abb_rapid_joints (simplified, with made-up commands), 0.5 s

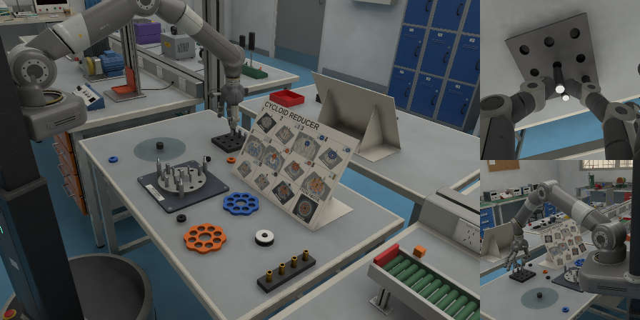R joints 24 58 -4 71 -7 59 -97, 677 -294 99, 4 4 -100, 65 76 5, 8, tips 0 -17 175, 30 99 174, 0 14 178, -30 98 175. Torso joints 834. Base. Camera -510 -1119 722, 73 48 -48, 56 -83 2
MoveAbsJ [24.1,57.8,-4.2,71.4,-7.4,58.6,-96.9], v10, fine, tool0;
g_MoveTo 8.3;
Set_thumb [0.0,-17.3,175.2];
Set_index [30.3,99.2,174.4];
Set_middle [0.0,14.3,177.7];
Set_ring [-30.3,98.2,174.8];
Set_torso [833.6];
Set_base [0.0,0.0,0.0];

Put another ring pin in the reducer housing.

MoveAbsJ [25.7,47.3,-5.9,81.5,-6.7,59.3,-93.7], v200, fine, tool0;
g_MoveTo 0.0;
Set_thumb [0.0,-6.8,171.3];
Set_index [30.3,95.4,176.3];
Set_middle [0.0,-2.6,170.7];
Set_ring [-30.3,95.9,175.8];
